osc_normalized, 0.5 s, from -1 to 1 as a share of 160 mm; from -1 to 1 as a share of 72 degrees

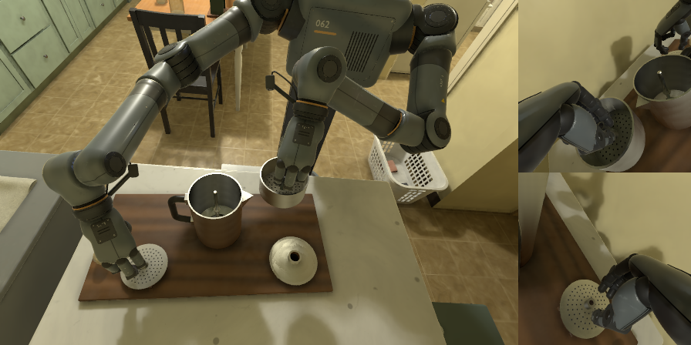R 697 -411 77, -1 0 -100, 77 63 -1, 28, tips 17 25 124, 26 69 124, 6 69 125, -13 40 66. L 528 -113 222, 1 0 -100, -99 10 -1, 4, tips 16 -35 124, 24 -56 125, 6 -55 124, -14 -42 56. Base. Camera 859 -153 648, -62 -3 -79, -14 99 8

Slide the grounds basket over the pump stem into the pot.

[0.000, 0.000, 0.000, 0.000, 0.000, 0.000, 0.42, 0.000, 0.000, 0.000, 0.000, 0.000, 0.000, 0.000, 0.000, 0.000, 0.000, 0.000, 0.000, 0.351, -0.392, 0.164, 0.001, 0.002, -0.051, 1.00, 0.000, 0.000, 0.000, 0.000, 0.000, 0.000, 0.000, 0.000, 0.000, 0.000, 0.000, 0.000, 0.000, 0.000, 0.000]
